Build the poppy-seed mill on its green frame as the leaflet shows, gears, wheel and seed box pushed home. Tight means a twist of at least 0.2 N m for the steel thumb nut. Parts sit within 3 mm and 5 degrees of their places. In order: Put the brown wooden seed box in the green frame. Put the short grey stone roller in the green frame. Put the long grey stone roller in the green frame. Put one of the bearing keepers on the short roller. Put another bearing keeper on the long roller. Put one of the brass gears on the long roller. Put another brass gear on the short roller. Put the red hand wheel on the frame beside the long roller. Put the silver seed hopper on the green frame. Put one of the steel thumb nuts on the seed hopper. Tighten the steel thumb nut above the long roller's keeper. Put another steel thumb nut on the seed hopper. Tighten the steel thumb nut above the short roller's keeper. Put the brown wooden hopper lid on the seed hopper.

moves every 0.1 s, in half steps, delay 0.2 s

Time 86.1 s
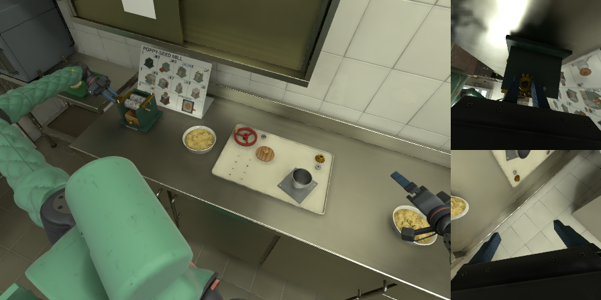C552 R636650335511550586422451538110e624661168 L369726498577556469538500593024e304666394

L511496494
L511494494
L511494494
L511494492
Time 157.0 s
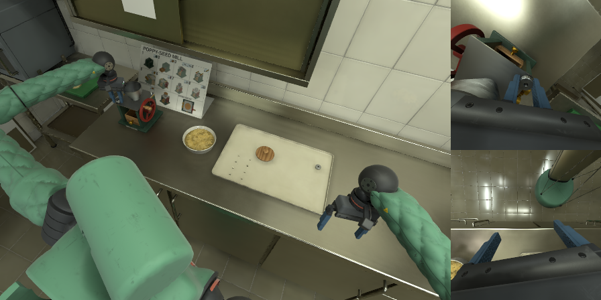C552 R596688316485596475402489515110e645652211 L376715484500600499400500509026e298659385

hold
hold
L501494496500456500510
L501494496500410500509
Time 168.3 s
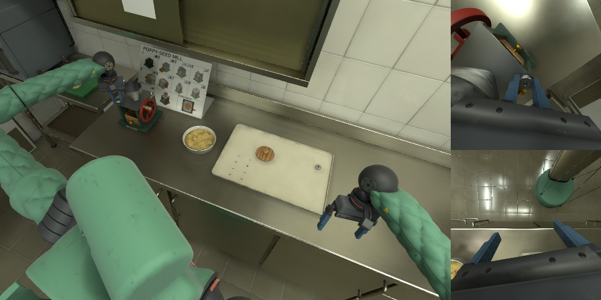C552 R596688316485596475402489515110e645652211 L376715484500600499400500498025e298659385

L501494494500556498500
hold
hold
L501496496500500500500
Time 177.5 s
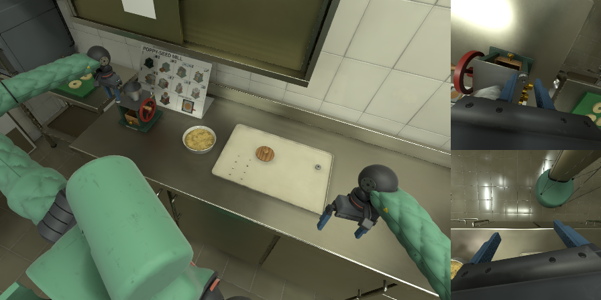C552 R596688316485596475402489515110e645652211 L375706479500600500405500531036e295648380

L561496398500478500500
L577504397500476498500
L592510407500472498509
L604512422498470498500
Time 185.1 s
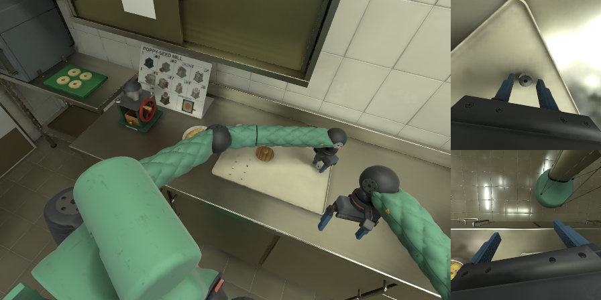C552 R597688316485596475402489515110e645652212 L625750418500600499538499408045e498692409

L498498498500500500474
hold
hold
hold
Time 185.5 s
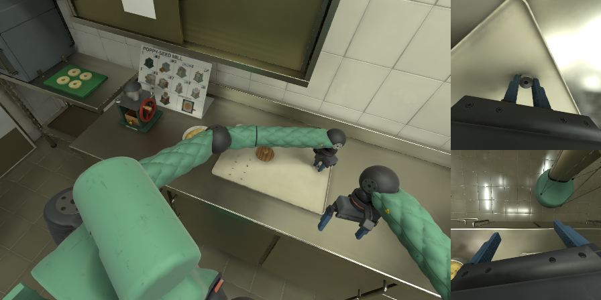C552 R597688316485596475402489515110e645652212 L625751418500600499538499408026e498692408

hold
L496490499
L492480501500498500500
L472466510500490500500e493502505
L448456518500480498500
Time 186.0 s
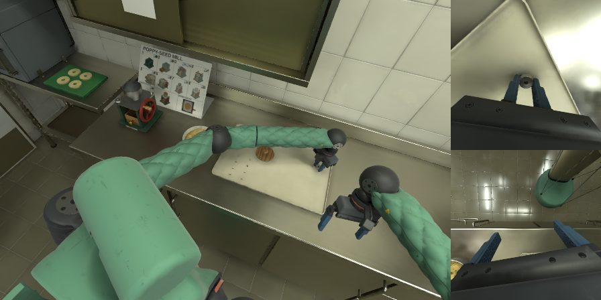C552 R597688316485596475402489515110e645652212 L625749419500600499539500408026e497691409

L418456531500468500500
L396454540500458500500
L383458546498452500500
L381460546498452502500
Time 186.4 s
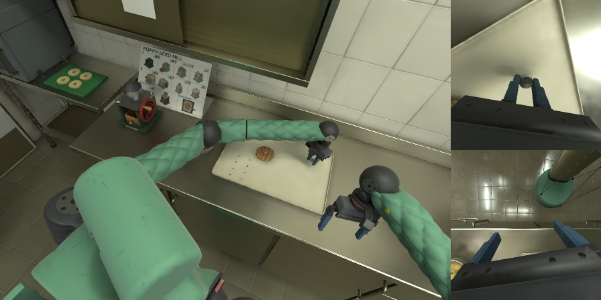C552 R597688316485596475402489515110e645651212 L613742424501600500554500416026e488692416

L379460547500450502500
L377460549500448502500
L375462549498450502500e402514533
L374464551498450502500
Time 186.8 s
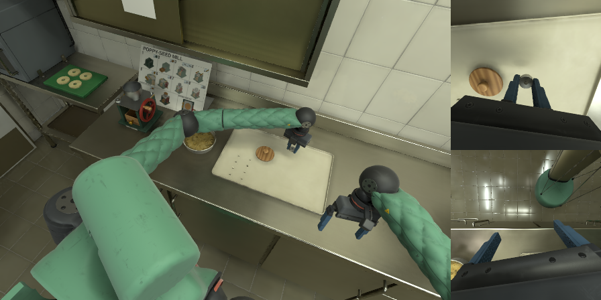C552 R597688316485596475402489515110e645652211 L585733435501600501583500444026e458693432

L375466549500448500500e398498528
L374466551500448500500e394470531
L379468547498450502500e397472524
L377468549498448502500e396484516
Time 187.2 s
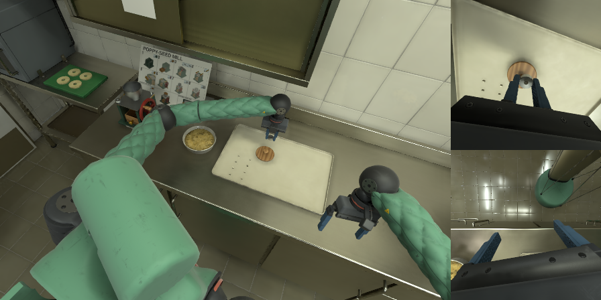C552 R597688316485596475402489515110e645652211 L559726446501600501598499479026e433692439

L375472549498448500500e399496508
L374470551500450500500e400492504
L377474549500450502500e400466504
L375474549500448502500e396458502
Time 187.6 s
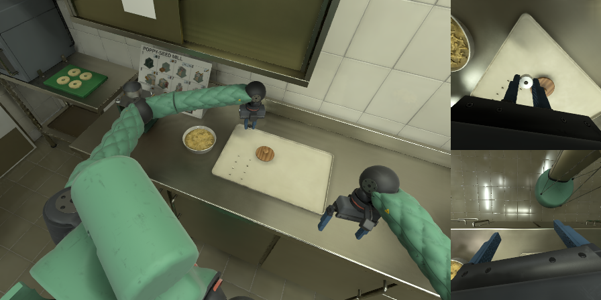C552 R597688316485596475402489515110e645652211 L533720457501600500599499516026e409689442

L375474549498448500500
L375478549498448500500
L376478551500450500500
L374480551500450500500
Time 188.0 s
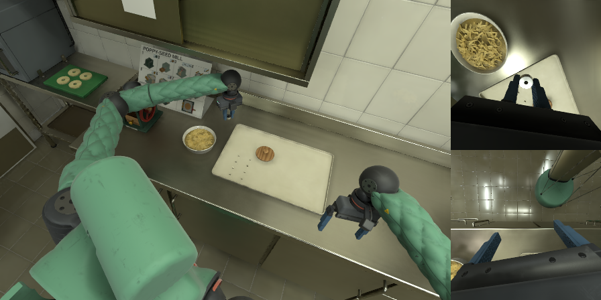C552 R597688316485596475402489515110e645652211 L507716467501600500585500552026e385683441

L375482547500450500500
L373482548500448500500
L375482549500448500500
L377486549500448500500
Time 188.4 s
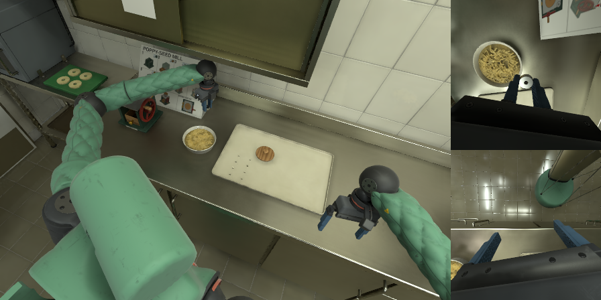C552 R597688316485596475402489515110e645652211 L480712478501600500560499580026e363681435

L376486551500448500500e428482468
L374488551500448502500
L375488549500450502500
L379492545500450500500
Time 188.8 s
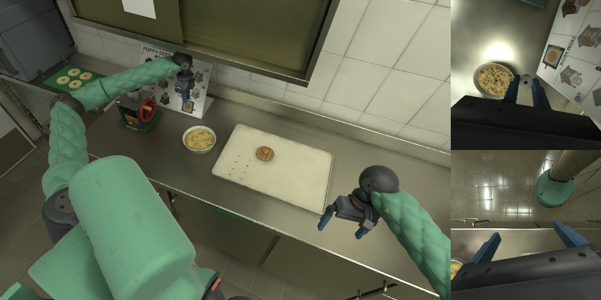C552 R597688316485596475402489515110e645652211 L454709490500600500524500597026e345677427

L381490546500452500500
L386492540500454500500
L400498530500462500500
L418500521502472500500
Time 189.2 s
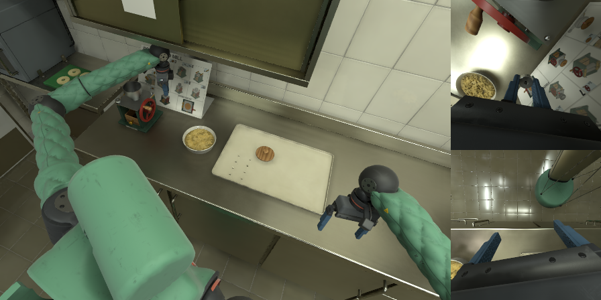C552 R596688316485596475402489515110e645652211 L429708500500600500489500599026e332674420

L437500512502480500500
L459500502500488500500
L476502496
L491500494
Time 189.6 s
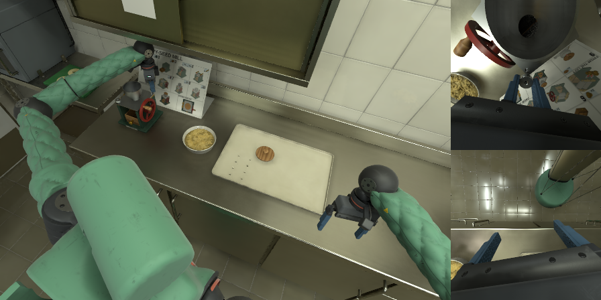C552 R596688316485596475402489515110e645652211 L415709503501600500473500596026e326673414

L497498495
hold
hold
hold
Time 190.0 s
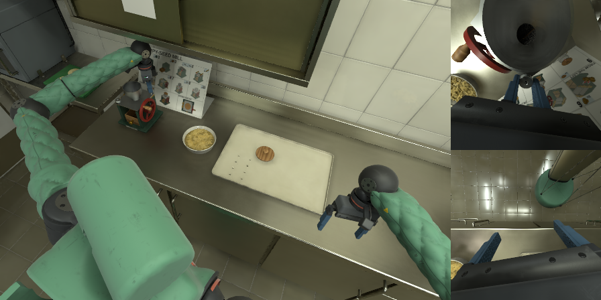C552 R596688316485596475402489515110e645652211 L413710503500600500473500596026e324673414

hold
L501496496
L505496495
hold
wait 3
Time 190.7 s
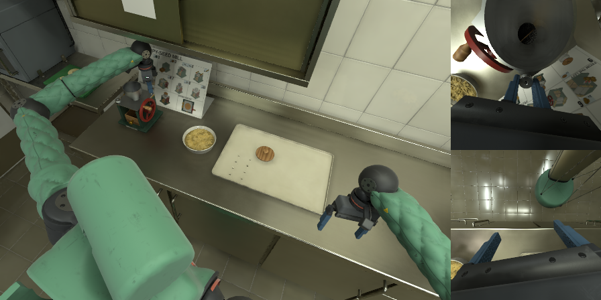C552 R596688316485596475402489515110e645652211 L414710503500600500473500596026e325673414

L503500496
L503504496
L502506498
L500506498
L500508498
L501510496
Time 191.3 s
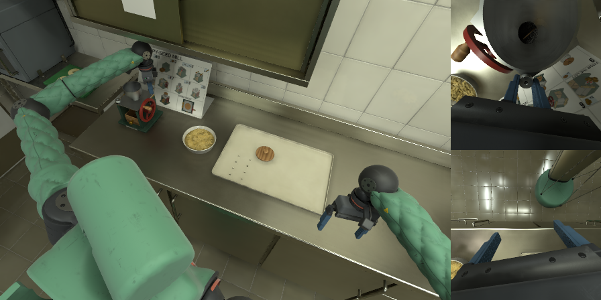C552 R596688316485596475402489515110e645652211 L414711503500600500473500596026e325673414

L503510496
L503506496
L503502496
L503500496500498500500
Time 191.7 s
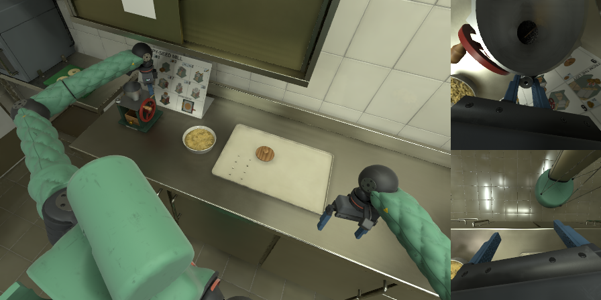C552 R596688316485596475402489515110e645652211 L414714503500600500473500596026e325674414

hold
L503500496500500500500
L503500496500514500500
L503500494500554500500e509500508
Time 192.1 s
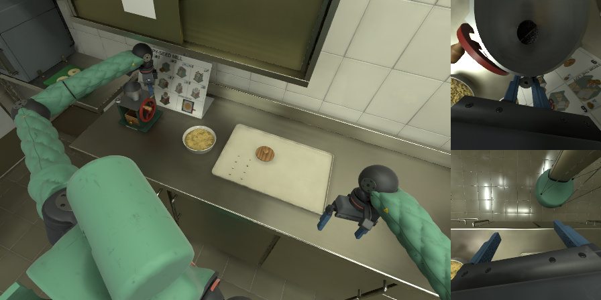C552 R596688316485596475402489515110e645652211 L414714503500600500472500596026e325674414

L503500494500592500500
L503500494500606500500
L501500494500610500500
L501500494500612500500
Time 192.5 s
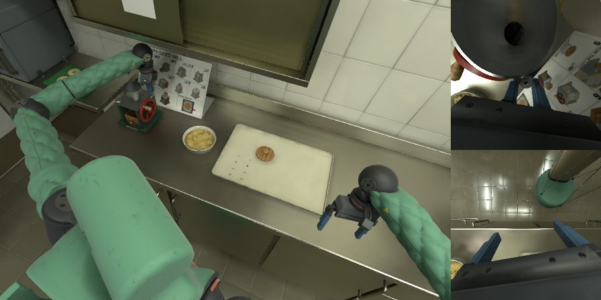C552 R596688316485596475402489515110e645652211 L414714502500600500518500598026e325673414

L501500496500610500500e505496505
L501500496500612500500
L501500496500612500500
L501500496500610500500
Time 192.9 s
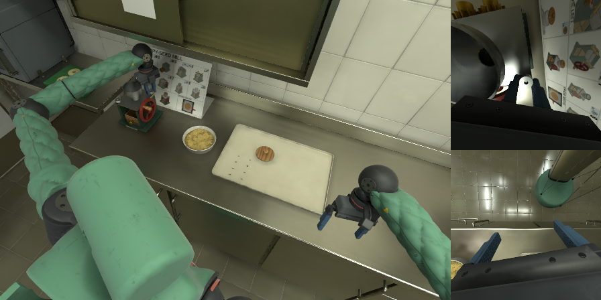C552 R596688316485596475402489515110e645652211 L414714502500600500583500556026e324672413

L501500496500610498500
L500500498500610498500
L502500498500608500500
L502500498500612498500
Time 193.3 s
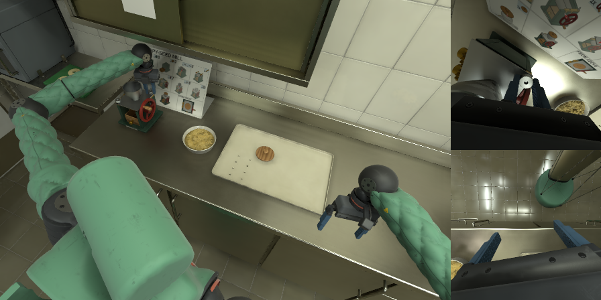C552 R596688316485596475402489515110e645652211 L413714502500600500598500478026e324672413

L502500498500610498500e509498508
L502500498500612498500
L502502498500610498500
L504502499500610500500
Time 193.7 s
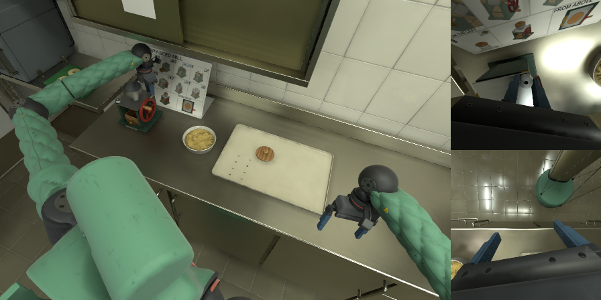C552 R596688316485596475402489515110e645652211 L413714502500600499551499414026e324671413

L504502499500610500500
L504502499500610498500
L504502499500612498500
L505502497500610498500e509500508
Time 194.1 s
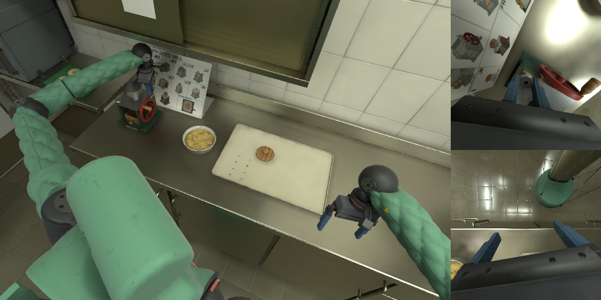C552 R596688316485596475402489515110e645652211 L413714503500600499473499404026e324672414

L505502497500610500500
L507502497500612500500
L507502497498610500500
L505502497498610500500
